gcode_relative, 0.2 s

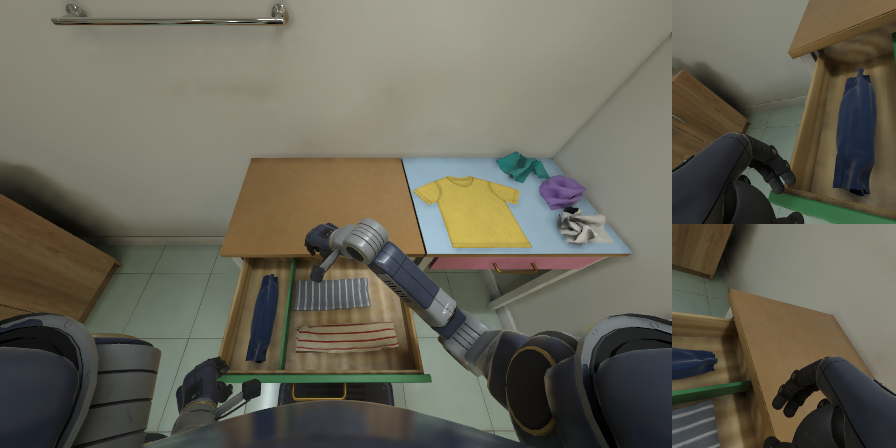R 399 46 882, 3 4 -100, 70 71 5, 26, tips 15 26 124, 23 67 126, 6 67 125, -10 41 66, -21 39 60. L 111 262 808, 2 -1 -100, -77 -64 -1, 25, tips 15 -27 124, 24 -67 125, 6 -67 125, -10 -40 66, -22 -39 59. Base. Head 0 54. Camera 104 1 1448, 58 0 -81, 0 -100 0

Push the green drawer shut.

T1 G91 G1 X-1.3 Y-27.6 Z5.1 A-0.7 B0.8 C-5.4 S26.6
T2 G91 G1 X-12.6 Y-0.1 Z-1.9 A0.9 B-0.8 C-6.3 S25.7
